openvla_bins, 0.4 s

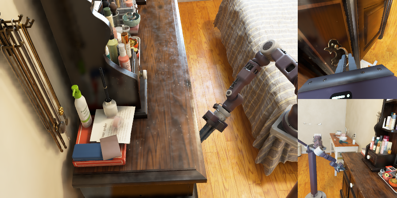R 226 192 1282, -62 76 17, 72 47 52, 11. Camera 1146, -7 -68 -73

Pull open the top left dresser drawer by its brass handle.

132 126 126 128 128 128 0
